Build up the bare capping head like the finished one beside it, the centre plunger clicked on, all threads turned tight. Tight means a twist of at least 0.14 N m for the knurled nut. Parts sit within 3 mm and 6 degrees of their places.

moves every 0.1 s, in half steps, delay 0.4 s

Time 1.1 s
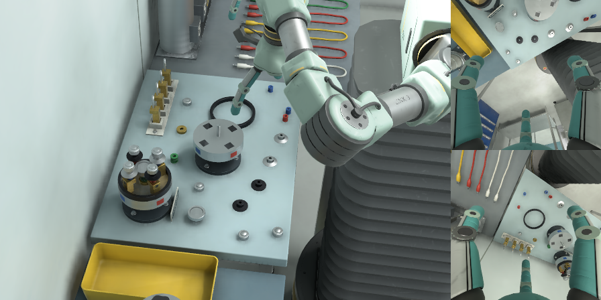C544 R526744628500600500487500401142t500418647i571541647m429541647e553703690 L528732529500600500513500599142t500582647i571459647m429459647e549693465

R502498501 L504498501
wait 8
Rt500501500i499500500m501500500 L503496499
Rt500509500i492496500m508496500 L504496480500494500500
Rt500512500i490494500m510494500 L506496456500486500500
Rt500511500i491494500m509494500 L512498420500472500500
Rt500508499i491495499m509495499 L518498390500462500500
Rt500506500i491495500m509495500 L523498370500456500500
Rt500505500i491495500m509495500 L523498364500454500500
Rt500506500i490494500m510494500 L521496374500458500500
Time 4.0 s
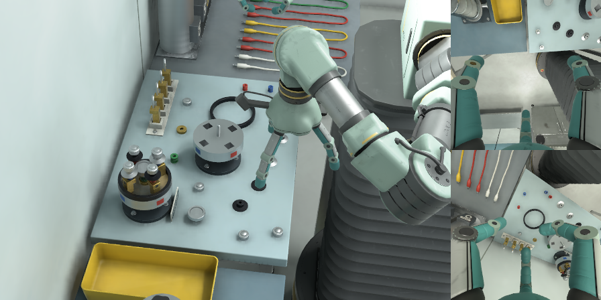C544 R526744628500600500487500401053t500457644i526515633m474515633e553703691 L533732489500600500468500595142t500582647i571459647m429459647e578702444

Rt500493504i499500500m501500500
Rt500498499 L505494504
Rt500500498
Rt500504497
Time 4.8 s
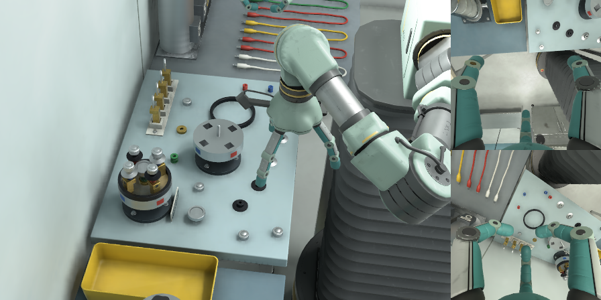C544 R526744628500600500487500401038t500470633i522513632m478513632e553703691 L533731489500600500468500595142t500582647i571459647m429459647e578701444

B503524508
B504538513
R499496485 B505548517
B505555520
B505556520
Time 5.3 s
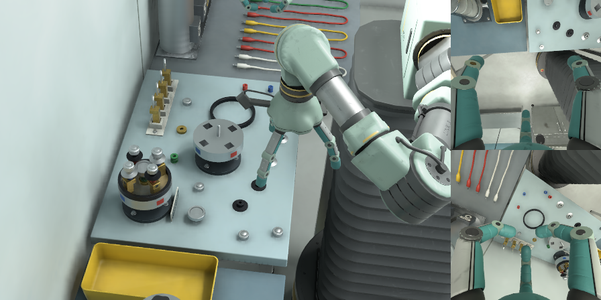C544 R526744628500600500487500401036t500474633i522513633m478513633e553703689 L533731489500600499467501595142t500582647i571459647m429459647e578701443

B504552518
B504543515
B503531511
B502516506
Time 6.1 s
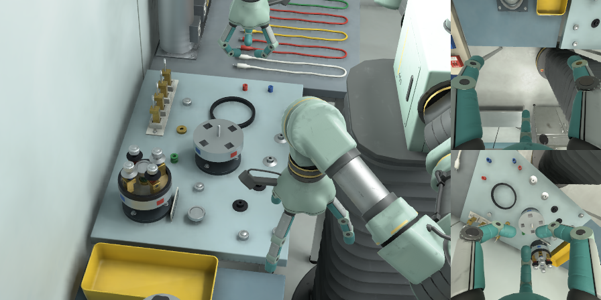C544 R515744582500600501496501400036t500474633i522513633m478513633e537703648 L535732444500600500459500591142t500582647i571459647m429459647e583701404

hold
hold
hold
hold
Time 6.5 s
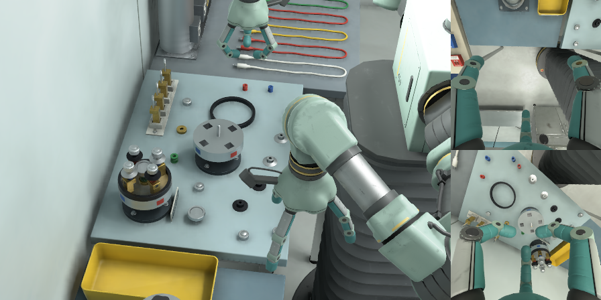C544 R515744583500600500496500400036t500474633i522513633m478513633e537703647 L535731445500600499459501591142t500582647i571459647m429459647e583701403

hold
R490516509500496500500
R473540510500492500500
R448576516500486500500 L503498499
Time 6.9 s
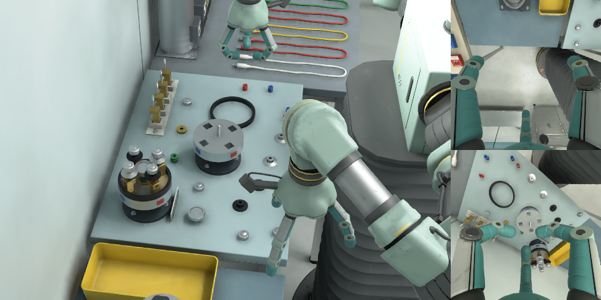C544 R515744581500600500496500400036t500474633i522513633m478513633e536703646 L535732443500600500459500591142t500582647i571459647m429459647e584702403

R429604523500480500500
R416626531500478500500
R411634533499476502500
R410638535499476502500
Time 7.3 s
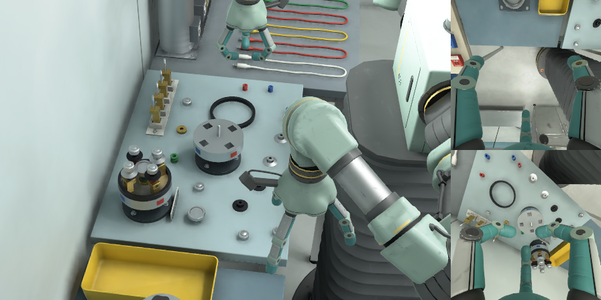C544 R513746582500600500498500400036t500474633i522513633m478513633e536704646 L535731444500600500459500591142t500582647i571459647m429459647e584701403

R411638533499476502500
R413640532499476502500
R416638529499476502500
R426628526499478502500
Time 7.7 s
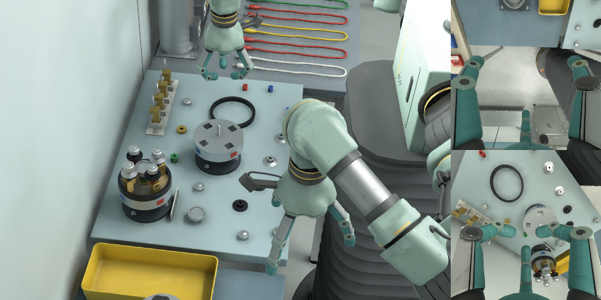C544 R502762585501600500508500400036t500474633i522513633m478513633e535714646 L535731443500600500459500591142t500582647i571459647m429459647e584702403

R440614522501482503500
R461590516
R478566509
R492542504499498502500
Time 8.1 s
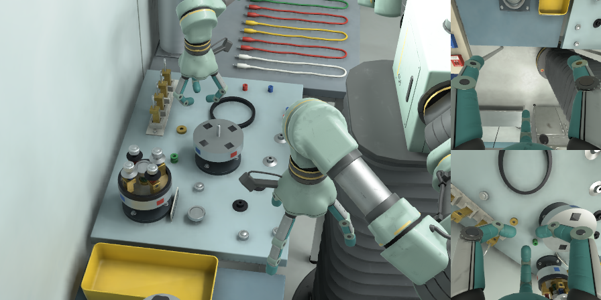C544 R486787591501600500522500403036t500474633i522513633m478513633e533726643 L535731443500600500459500591142t500582647i571459647m429459647e584702403

R499524502
hold
R502502501
hold
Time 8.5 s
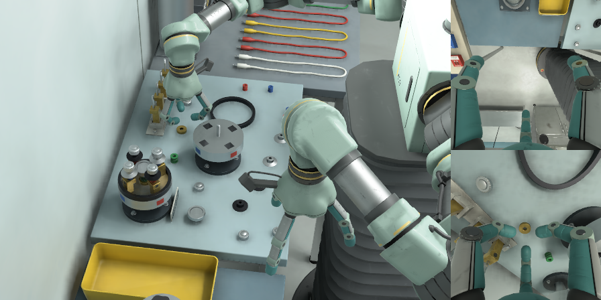C544 R478804593501600500530500405036t500474633i522513633m478513633e532735637 L535731443500600500459500591142t500582647i571459647m429459647e584702403

hold
hold
R501502498
R497510495
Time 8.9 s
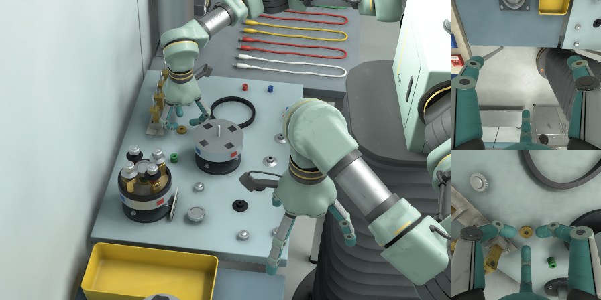C544 R477807593500600500531500405036t500474633i522513633m478513633e532737636 L535731443500600500459500591142t500582647i571459647m429459647e584702403

R497522495
R499532496
R503532499
R502526501
R503516503
hold
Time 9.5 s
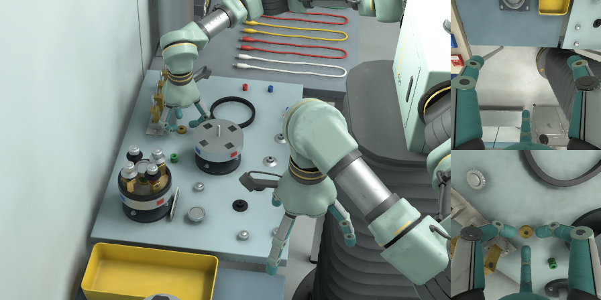C544 R477809593500600500530500405036t500474633i522513633m478513633e532738635 L535731443500600500459500591142t500582647i571459647m429459647e584702403

R504506501
hold
hold
R503502503t500504500i496498500m504498500
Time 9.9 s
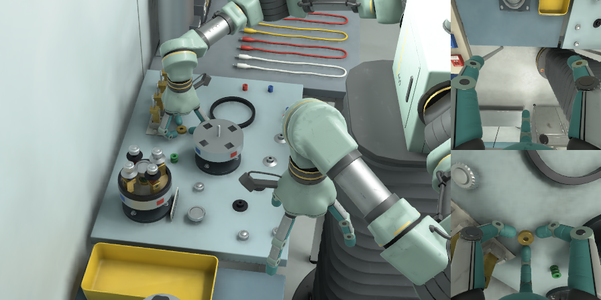C544 R476814592500600500530500405035t500474633i522513632m478513632e532741634 L535731443500600500459500591142t500582647i571459647m429459647e584702403

R503498503
hold
Rt500503501i497498501m503498501
Ri497498501m503498501
Rt500503500i496498500m504498500
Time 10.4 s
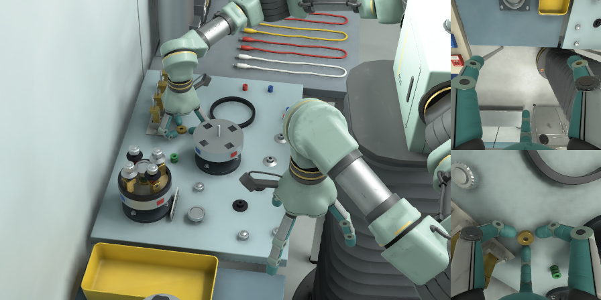C544 R476814592500600500530500405034t500475632i522513632m479513632e532741634 L535731443500600500459500591142t500582647i571459647m429459647e584701403

Rt500504500i496497500m504497500
Rt500499500i499500500m501500500
Rt500501499i497498498m503498498
Rt500502498i495497497m505497497
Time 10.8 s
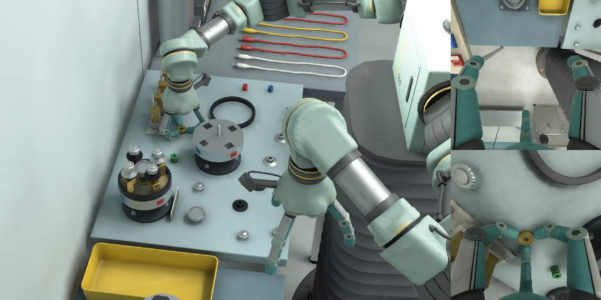C544 R476814592500600500531500405025t500479633i517510633m483510633e532741634 L535731443500600500459500591142t500582647i571459647m429459647e584701403

Rt500503498
hold
R502498501m504498498
hold
R502494501
R502486501
R502466501
R504438499
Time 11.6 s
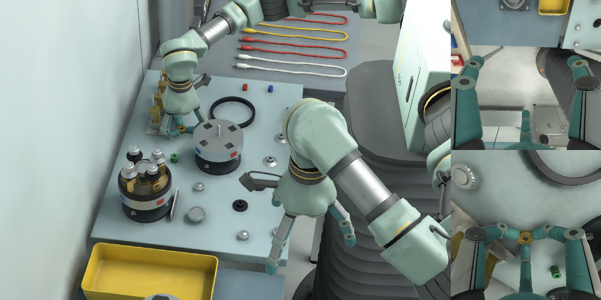C544 R476814592500600500530500405021t500480632i516509632m484509632e532741634 L535731443500600500459500591142t500582647i571459647m429459647e584701403

R515408488
R530382472
R553374450
R570378435
R583392423
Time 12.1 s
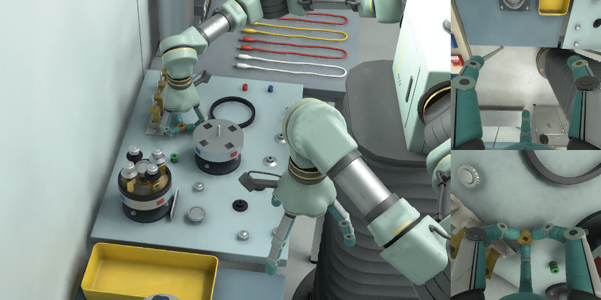C544 R476810592500600500531500405021t500480632i516509632m484509632e532738635 L535731443501600500459500591142t500582647i571459647m429459647e584702403

R588408416
R585432417
R575460428
R558488448
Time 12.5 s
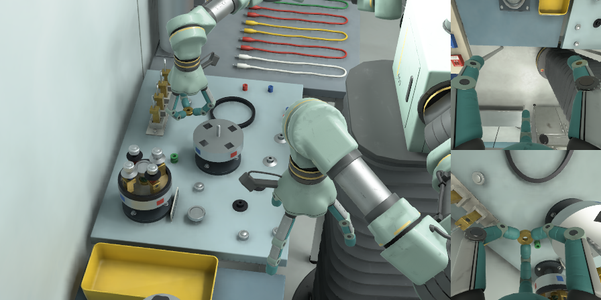C544 R483791586500600500530500405021t500480632i516509632m484509632e531728637 L535731443500600500459500591142t500582647i571459647m429459647e584702403

R536510470
R519520487
R508520496
R504514501
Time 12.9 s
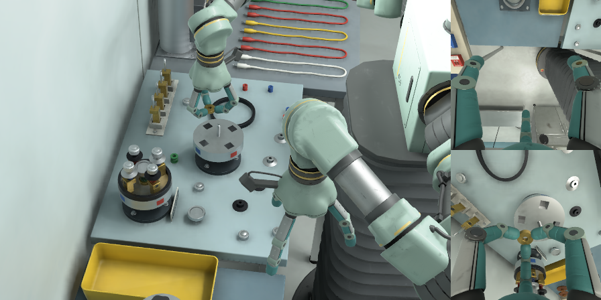C544 R496779572500600500531500405021t500480632i516509632m484509632e529722635 L535731443500600500459500591142t500582647i571459647m429459647e584702403

hold
hold
hold
hold
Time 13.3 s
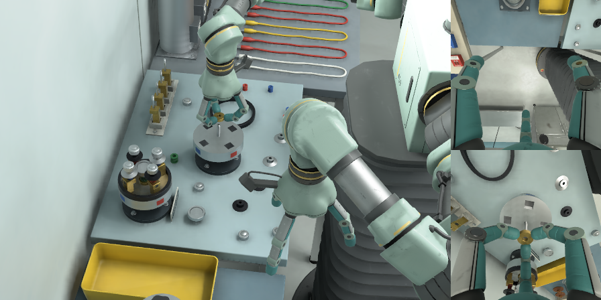C544 R500781568500600500530500405021t500480632i516509632m484509632e528724633 L535731443500600500459500591142t500582647i571459647m429459647e584701403

hold
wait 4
R500502500
R499508497
R499512497
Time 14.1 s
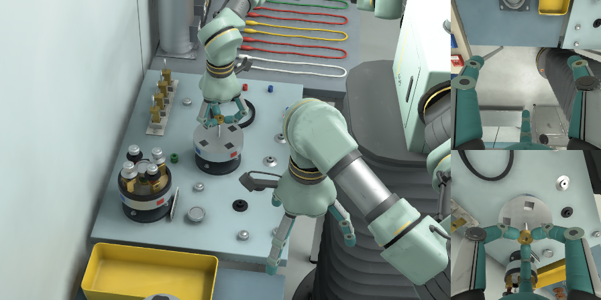C544 R500782568500600500530500405021t500480632i516509632m484509632e528725633 L535731443500600500459500591142t500582647i571459647m429459647e584701403

R501514498
R502512501
R503512503
R503508503
hold
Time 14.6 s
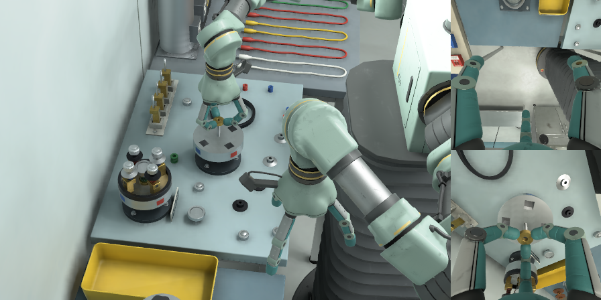C544 R500784568500600500531500405021t500480632i516509632m484509632e528726632 L535731443500600500459500591142t500582647i571459647m429459647e584701403

hold
hold
R502512501
R502526501
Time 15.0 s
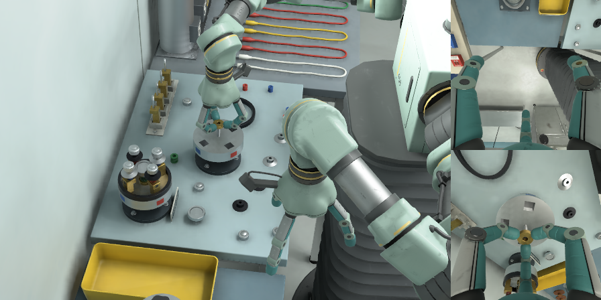C544 R500786568500600500531500405021t500480632i516509632m484509632e528727632 L535731443500600500459500591142t500582647i571459647m429459647e584701403

R501538503
R501538503
R503530503
R504520501
hold
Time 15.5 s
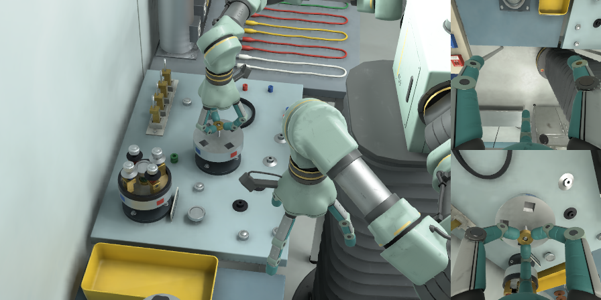C544 R500788568500600500531500405021t500480632i516509632m484509632e529728632 L535731443500600500459500591142t500582647i571459647m429459647e584701403

hold
hold
hold
Rt500501500i498499499m502499499
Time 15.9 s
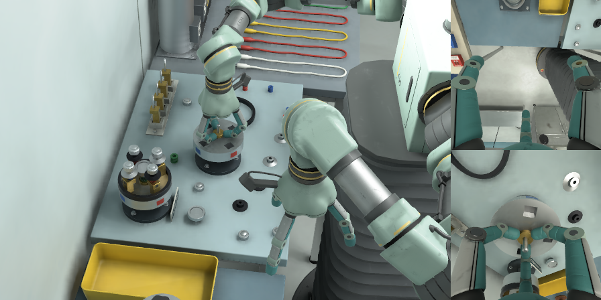C544 R500794568500600500531500405021t500480632i516509632m484509632e529732632 L535731443500600500459500591142t500582647i571459647m429459647e584701403

R501496503t500501500i499500500m501500500
R501494503t500498500i501501500m499501500
R501492503t500497500i502501500m497501500
R501480503t500496500i504502500m496502500
R504466501t500495500i506503500m495503500
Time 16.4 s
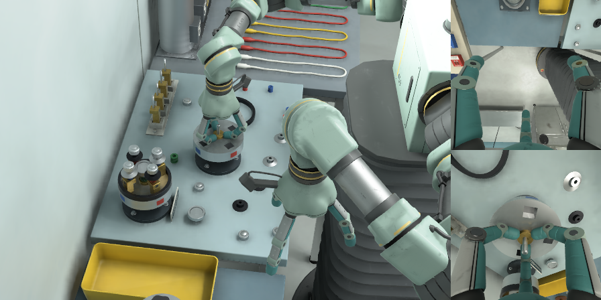C544 R500794568500600500531500405021t500480632i516509632m484509632e529732632 L535731443500600500459500591142t500582647i571459647m429459647e584701403

R504452501t500497500i505503500
R504448501
R501462503
R501478503
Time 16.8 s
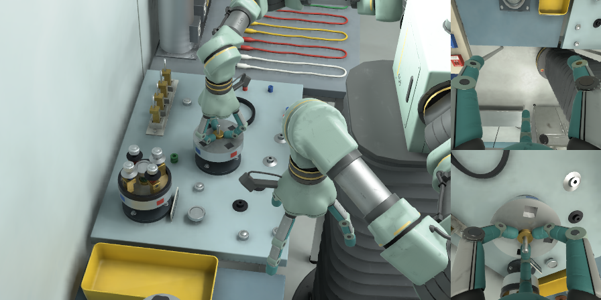C544 R500793568500600500531500405027t500477633i518510633m482510633e529732632 L535731443500600500459500591142t500582647i571459647m429459647e584701403

hold
hold
hold
Rm499501500
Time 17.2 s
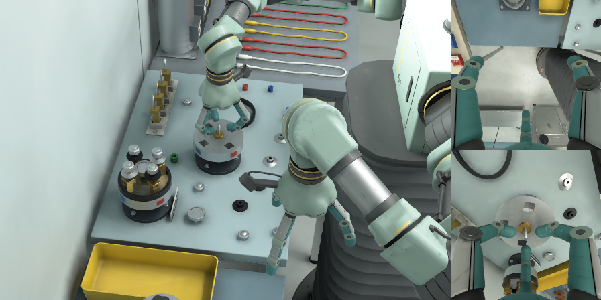C544 R500786568500600500531500405035t500474633i523513633m478512633e528727632 L535731443500600500459500591142t500582647i571459647m429459647e584701403

Rt500493506i505504506m494504506
Rt500478513i520512514m479512514
Rt500459515i533519515m467519515
Rt500457508i538522508m462522508
Rt500466501i531518501m470518501
Rt500481498m482510498
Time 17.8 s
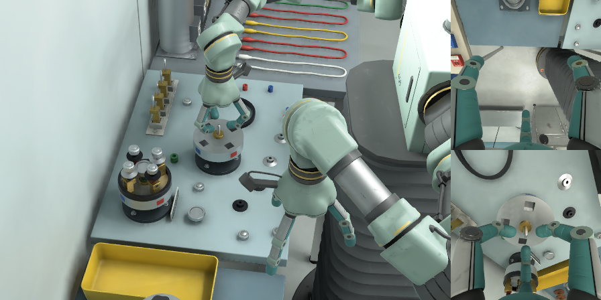C544 R500785568500600500530500405038t500473634i524513634m477514634e528727632 L535731443500600500459500591142t500582647i571459647m429459647e584701403

hold
Ri502501499
Rt500506500i498499499m503499499
Rt500517504i489494503m511494503
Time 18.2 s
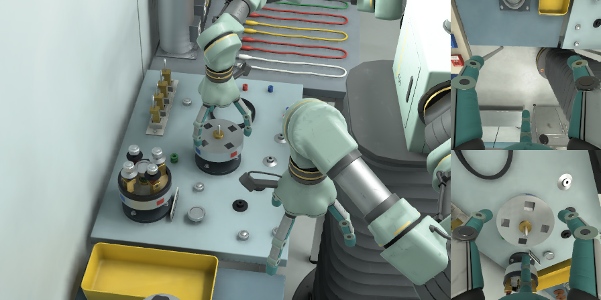C544 R500785568500600500531500405120t500431649i558534649m441534649e528727632 L535731443500600500459500591142t500582647i571459647m429459647e584701403

Rt500533506i474485506m526485506
Rt500533505i474485505m526485505
Rt500525501i474485502m526485502
Rt500515499i481489499m518489499
Rt500510497i485491497m514492497
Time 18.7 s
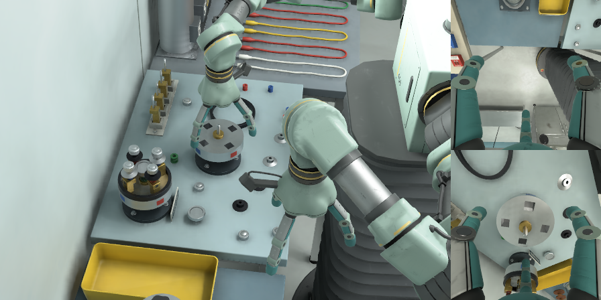C544 R500785568500600500531500405138t500425648i568539647m433539647e528727632 L535731443500600500459500591142t500582647i571459647m429459647e584701403

Rt500511496i489493496m510494496
Rt500510495i491495496m509495496
Ri495497497
hold
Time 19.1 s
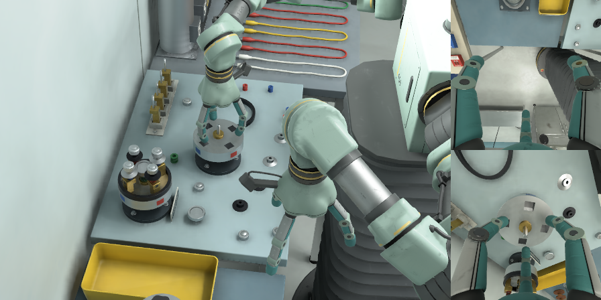C544 R500785568500600500531500405069t500459652i538522652m463522652e528727632 L535731443500600500459500591142t500582647i571459647m429459647e584701403

hold
hold
R500476500500496500500t500503499i496498499m505497498
R494456500500488500500t500513495i483490493m518490492
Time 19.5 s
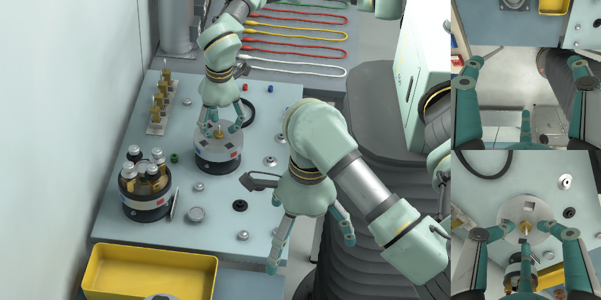C544 R500785568500600500531500405043t500471647i526515647m474515648e528727632 L535731443500600500459500591142t500582647i571459647m429459647e584701403

R475446498500466500500t500505499i494496498m507496498
R456454498500440500500t500514495i483490491m517490491
R437480498500414500500t500495503i507504504m492505504
R427506497500398500500t500494503i508505504m491505504
R423534497500394500500
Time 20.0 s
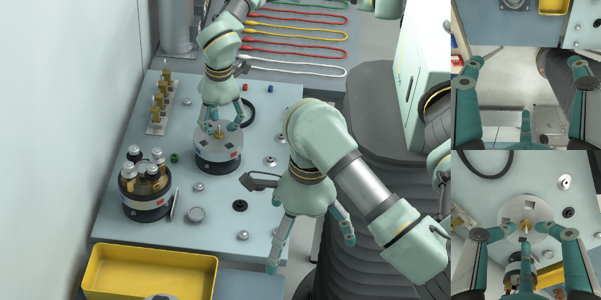C544 R500783568500600500532500405031t500476645i520512645m481511645e528725632 L535731443500600500459500591142t500582647i571459647m429459647e584701403

R423552497497394501500
R429568497497400501500
R435580497497408501500
R450584498499428502500
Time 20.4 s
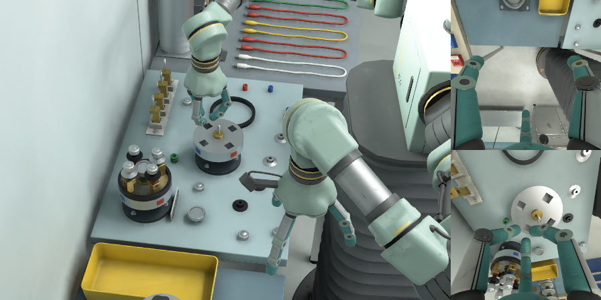C544 R491779567501600501566500425023t500479645i516509645m484509645e526718628 L535731443500600500459500591142t500582647i571459647m429459647e584701403

R466582499499448502500
R481566500501470503500
R493552502
R499532502
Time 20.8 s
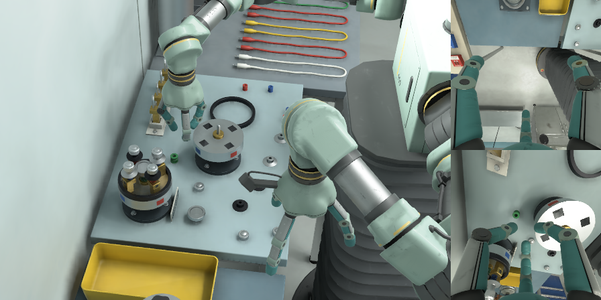C544 R478789566501600500596499473033t500475647i521512646m479512646e524720619 L535731443500600500459500591142t500582647i571459647m429459647e584701403

R503520503
hold
hold
hold
